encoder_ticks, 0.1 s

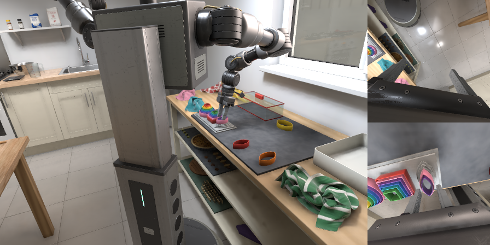R joints 76 28 -110 100 -58 -3 27, 423 -151 88, -18 20 -96, -73 -68 -1, 39. L joints -7 132 10 112 -72 38 125, 380 507 499, 0 0 -100, 0 100 0, 110. Torso joints 849. Base. Camera -730 -452 589, 83 38 -40, 39 -92 -8
2916,2362,796,3188,1386,2018,2351,39,1967,3547,2166,3324,1225,2480,3470,110,849,0,0,2048

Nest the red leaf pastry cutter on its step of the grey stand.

2963,2406,805,3288,1361,2020,2412,57,1969,3547,2166,3326,1225,2481,3471,110,849,0,0,2048
